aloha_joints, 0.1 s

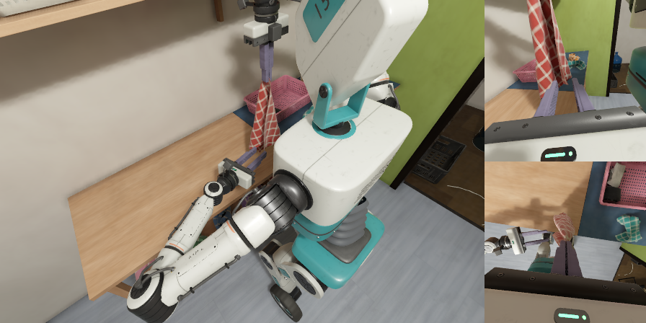R joints 141 17 -95 78 -43 109 71, 360 -63 415, 0 0 -100, -6 -100 0, 2. L joints 30 76 -58 141 139 -15 -80, 310 33 162, 21 -96 -17, -98 -21 0, 34. Torso joints 302. Base. Camera -118 419 773, 54 -38 -75, -66 -75 -9
[0.525, 1.327, -1.016, 2.461, 2.422, -0.261, -1.396, 0.27, 2.468, 0.301, -1.657, 1.365, -0.745, 1.904, 1.235, 0.01, 0.302, 0.000, 0.000, 0.000]

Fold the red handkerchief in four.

[0.780, 1.258, -1.285, 2.460, 2.266, -0.167, -1.232, 0.27, 2.470, 0.299, -1.656, 1.359, -0.744, 1.908, 1.233, 0.00, 0.300, 0.000, 0.000, 0.000]
